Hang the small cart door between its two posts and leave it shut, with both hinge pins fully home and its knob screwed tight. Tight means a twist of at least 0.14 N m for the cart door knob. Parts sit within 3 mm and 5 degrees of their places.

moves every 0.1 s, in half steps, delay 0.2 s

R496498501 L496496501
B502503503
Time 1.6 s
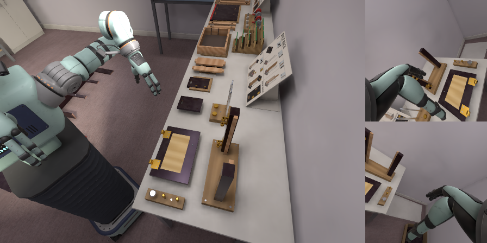C552 R412578297500600500576500435081t513490603i518589604m503590605e343532257 L462599366500600500424500565081t513510603i518411604m503410605e423591442

R496496499 B506510510
B511520521
B517531531
B522540539
L515506508 B525547546
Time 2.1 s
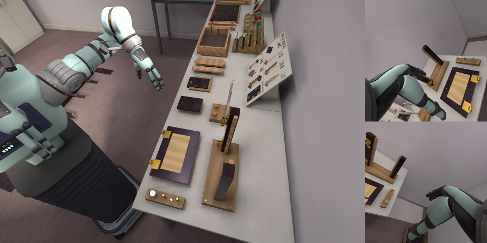C552 R421578303500600501580500440081t513490603i518589604m503590605e357532261 L467598376500600500420500560081t513510603i518411604m503410605e426591451

B528552551
B529555555
B530556556
B529556555
R492496499 B528553553
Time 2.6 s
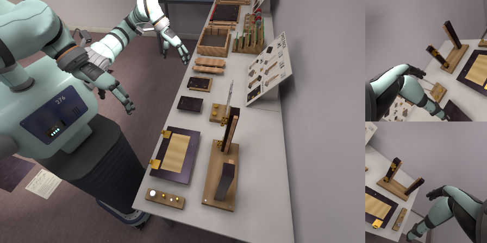C552 R459578335499600500590501456081t513490603i518589604m503590605e401532279 L489600416499600500410500543081t513510603i518411604m503410605e432592479

B526549549
B523542542
B518534534
B513525525
B508515514
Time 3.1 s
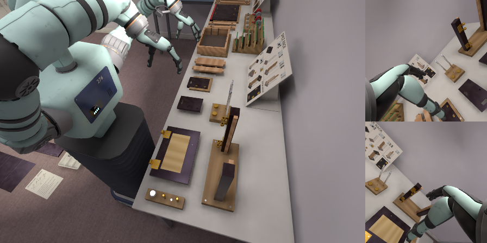C552 R484578369499600500596501473081t513490603i518589604m503590605e436531302 L500600454499600499404500527081t513510603i518411604m503410605e432591505

hold
hold
hold
hold
hold
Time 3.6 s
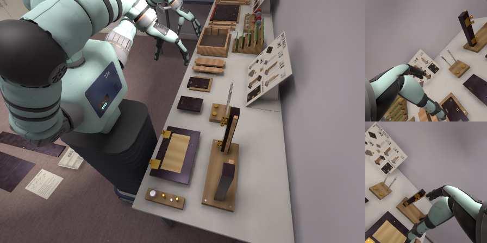C552 R485578372500600500597500475081t513490603i518589604m503590605e441532306 L499599457500600500403500525081t513510603i518411604m503410605e432591509

hold
hold
hold
hold
hold
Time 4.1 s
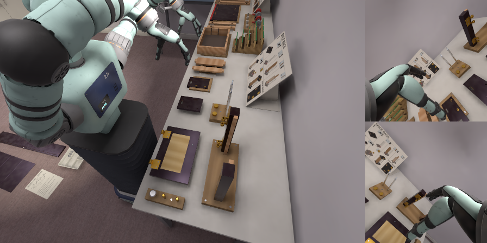C552 R486578374500600500597500475081t513490603i518589604m503590605e441532307 L500600459500600499403500525081t513510603i518411604m503410605e431591509

Ri499500500m500492500
Ri497500500m500471494
Ri496500500m501453476
R498498500i496500500m502457464
Rm502475466
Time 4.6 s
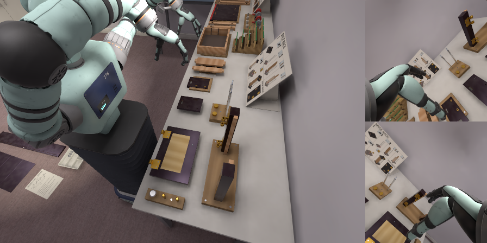C552 R486578373500600500597500475073t513490603i515589604m503561599e441532307 L500600458500600500403500525081t513510603i518411604m503410605e431591509

hold
hold
Rm500500495
hold
R496502501503498504500
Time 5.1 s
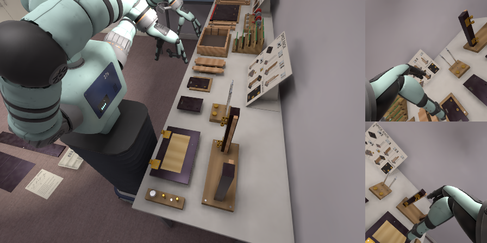C552 R486578373500600500597500475060t513490603i513588604m505537565e441532307 L500599458500600500403500525081t513510603i518411604m503410605e431591509

R490512502508496511500
R484524503513492520500e517518481
R479536505521488529500e522528474
R471542509528488536500e531540465
R461542512538486545500e535552454
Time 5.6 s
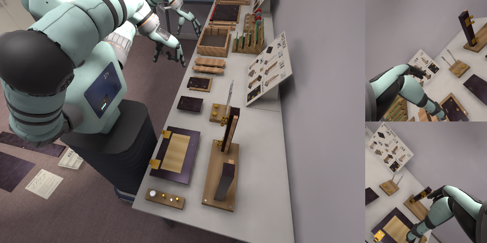C552 R483584375485598510597517482060t513489603i513588604m505537562e445536303 L500599458500600500403500525081t513510603i518411604m503410605e431591509

R452534518549486551500e538564445
R446524519558488558500e536580435
R446506517567492562500e529590430
R451486512575500565500e520602424
R464462502582508570500e512614423
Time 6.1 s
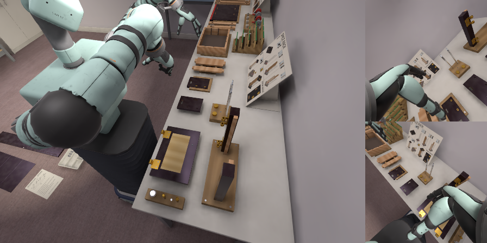C552 R469591382440565546577562512060t513489603i513588604m505537562e454554287 L500600458500600500403500525081t513510603i518411604m503410605e431591509

R486444486585518573500e497620421
R513434468585530575500e481626422
R543436442584540580500e466630426
R572450418580550582500e446628428
R592478394573558586500e429620435
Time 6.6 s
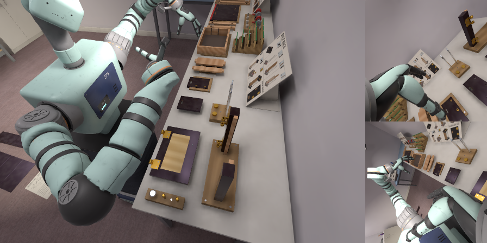C552 R469574377443468576537573558060t513489603i513588604m505537562e450586266 L500600458500600500403500525081t513510603i518411604m503410605e431592509

R602514376561562589500e416610443
R602554364551562593500e405600451
R589594358542560595500e396586460
R563628364532556596500e391568467
R533652375526550597500e391552475
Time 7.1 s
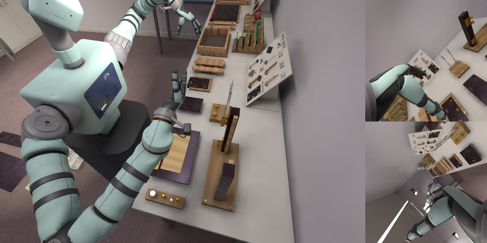C552 R499581342537421550521559578060t513489603i513588604m505537562e427613251 L500599458500600500403500525081t513510603i518411604m503410605e431592509

R501664392517544594500e394538483
R471666409513534591500e399524488
R446658430510526586500e410512492 L498498500
R427644449507520580500e418502495
R417622463504514572500e429496497
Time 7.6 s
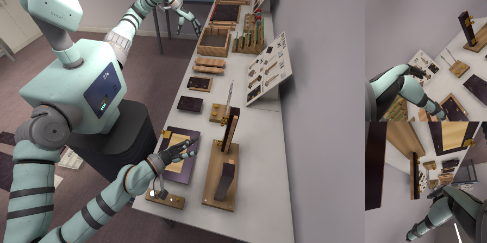C552 R499627313597479514500556583060t513489603i513588604m505537562e398622246 L500600458500600500403500525081t513510603i518411604m503410605e431591509

R415600475504508562500e441492499
R421578486505504554500e453490499
R432558493503502544500e465488499
R445540497501500532500e476488500
R463524498501500520500e484492501
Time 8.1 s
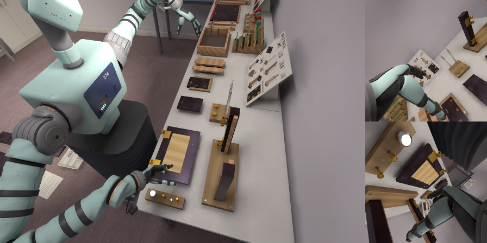C552 R478655307594533507478547586060t513489603i513588604m505537562e383620246 L500599458500600500403500525081t513510603i518411604m503410605e431591509

R482510499502500510500e492496499
R494502499501500504500e500498500
Re502498500
hold
hold
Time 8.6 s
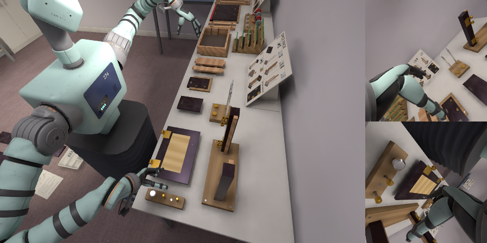C552 R473659307591542507473543586060t513489603i513588604m505537562e380619246 L500599458500600500403500525081t513510603i518411604m503410605e431591509

hold
hold
R498494500
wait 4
L505500495500500498500
L518508489499502494500
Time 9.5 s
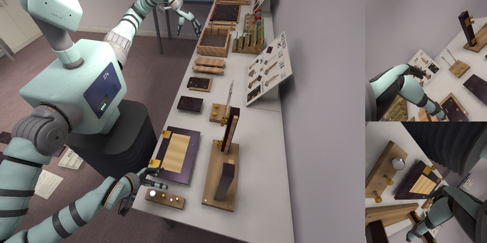C552 R473658307591542507473544586060t513489603i513588604m505537562e380618246 L500599458500600500403500525081t513510603i518411604m503410605e431591509

L531516481498504488500
L544522473497506484500e508494499
L553528465498510478500e510488496
L558532458499514472500e514490496
L557536450502522465500e515492495
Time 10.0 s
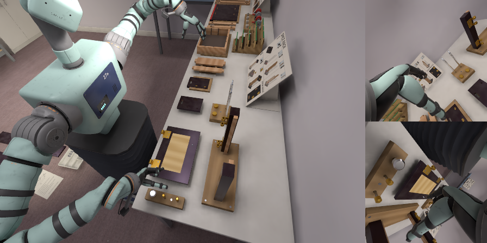C552 R473658307591542507473544586060t513489603i513588604m505537562e380618246 L508604453509600498405509528081t513510603i518411604m503410605e434590508

L551540441504532461500e517494495
L538542433503542457500e515496495
L518544426505550457500e514492496
L494546424506558461500e512492496
L469550422506564465500e512494496
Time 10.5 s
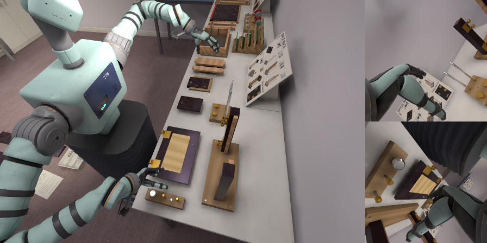C552 R473658307591542507473544586060t513489603i513588604m505537562e380618246 L523615437541591494425538554081t513510603i518411604m503410605e439586507

L448550427503566469500e511492494
L431550434502564475500e510492496
L423546448501560482500
L421540460498554490500
L429532473499544494500
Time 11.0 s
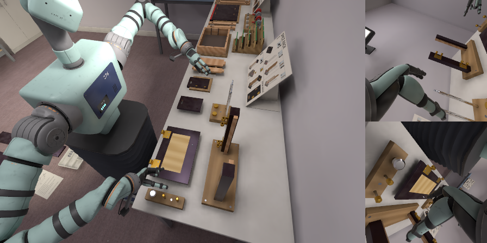C552 R473658307591542507473544586060t513489603i513588604m505537562e380618246 L512629417555577468480549585081t513510603i518411604m503410605e441585506

L445520483499534496500
L464510492498522498500
L483504497
hold
hold
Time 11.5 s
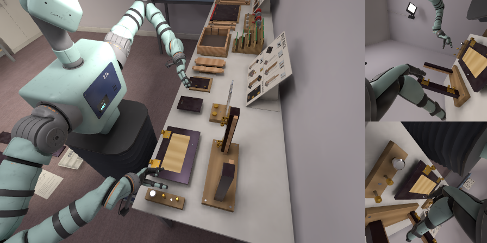C552 R473658307591542507473543586060t513489603i513588604m505537562e380618246 L497636411546574451510551585081t513510603i518411604m503410605e443583505

hold
hold
L498496500
L498494500
hold
hold
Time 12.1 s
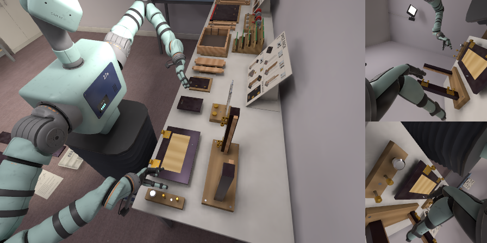C552 R473658307591542507473544586060t513489603i513588604m505537562e380618246 L497636411546574450510551585081t513510603i518411604m503410605e443583505

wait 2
L498498500503504493500
L500498498507512479500e499512504
L501496496508520462500
L501498494511528445500
L500500490515536433500
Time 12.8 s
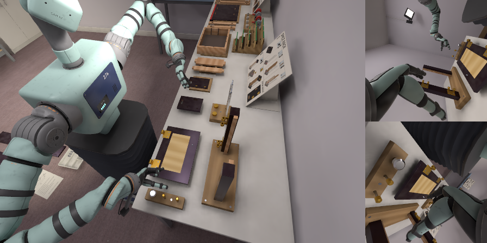C552 R473658307591542507473543586060t513489603i513588604m505537562e380618246 L497636410551570450521546586081t513510603i518411604m503410605e443585506

L497502482519544420500
L494506475522550407500
L491510469520558399500e531536493
L486514464522564395500e541532487
Re500500500 L483520460523570393500e548526482
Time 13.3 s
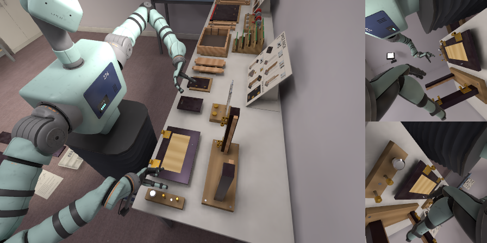C552 R473658307591542507473544586060t513489603i513588604m505537562e380618246 L497636405567532433572495569081t513510603i518411604m503410605e448594505

Re500500500 L481524458523574393500e553520477
L480526463524574397500e554514473
L481530469523572403500e554504471
L486532474520570412500e554498469
L491530481520564422500e548496470
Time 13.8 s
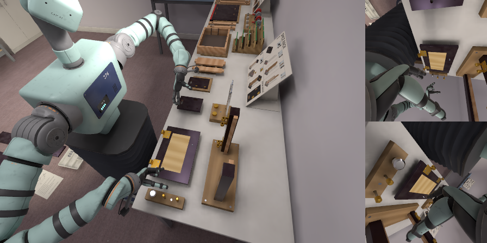C552 R473658307591542507473544586060t513489603i513588604m505537562e380618246 L491642393520500402551415511081t513510603i518411604m503410605e462599499

L496524488518554434500e539488476
L499518494514542451500e531484479
L500510498511528466500
L498504500505514481500
L496500501503506493500
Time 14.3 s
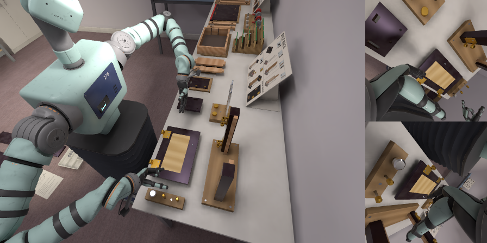C552 R473658307591542507473544586060t513489603i513588604m505537562e380618246 L488650389472517405489402485081t513510603i518411604m503410605e471597492

hold
hold
R493504495505498503500t500501500i500499500 L500510500502498502500t500499500i500501500m500501500
R488510488509498505500t500506501i500493501 L502524500506496501500t500494501i500506501m500507500
R487516484513500506500t500512501i500488501 L502534500511494502500t500489501i500511501m500512500
